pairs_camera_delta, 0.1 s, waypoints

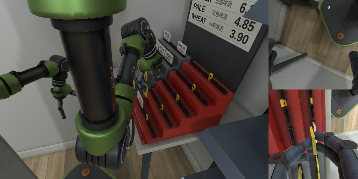R 49 -12 654, -11 79 60, -96 8 -27, 0, tips 0 -8 145, 12 8 146, -12 8 146. L -297 96 800, 43 78 46, -82 55 -15, 126, tips 0 75 145, 12 -74 147, -12 -74 147. Base. Camera 549, 1 -78 -62

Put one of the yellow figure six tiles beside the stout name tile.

R: position x=-2 y=+75 z=+6 rotation rx=-0.3 ry=-0.2 rz=+0.2 thumb thumb_x=+0 thumb_y=+14 thumb_z=-6 index index_x=+0 index_y=-11 index_z=-5 middle middle_x=+0 middle_y=-11 middle_z=-5 | L: position x=+0 y=+0 z=+0 rotation rx=+0.0 ry=+0.0 rz=+0.0 | base forward=+0 left=+0 turn_left=+0.1
